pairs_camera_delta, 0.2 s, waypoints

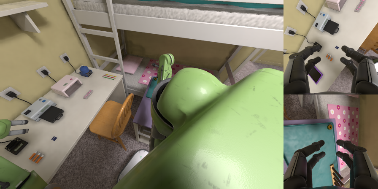R 173 -185 841, 8 10 99, 38 -92 6, 30, tips 18 -23 146, 18 23 146, -18 23 146, -18 -24 146. L -560 142 408, -44 21 87, 90 5 44, 56, tips 18 36 146, 18 -36 146, -18 -36 146, -18 36 146. Base. Head -50 52. Camera 743, 0 -61 -79

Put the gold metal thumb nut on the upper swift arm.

R: position x=-3 y=-16 z=+33 rotation rx=-0.9 ry=+1.3 rz=+15.5 grip=+2 thumb thumb_x=+0 thumb_y=-1 thumb_z=+1 index index_x=+0 index_y=+1 index_z=+1 middle middle_x=+0 middle_y=+1 middle_z=+1 ring ring_x=+0 ring_y=+0 ring_z=+1 | L: position x=+0 y=+0 z=+0 rotation rx=+0.0 ry=-0.1 rz=+0.0 grip=+1 thumb thumb_x=+0 thumb_y=+0 thumb_z=+0 index index_x=+0 index_y=+0 index_z=+0 middle middle_x=+0 middle_y=+0 middle_z=+0 ring ring_x=+0 ring_y=+0 ring_z=+0 | base forward=+0 left=+0 turn_left=+0.0
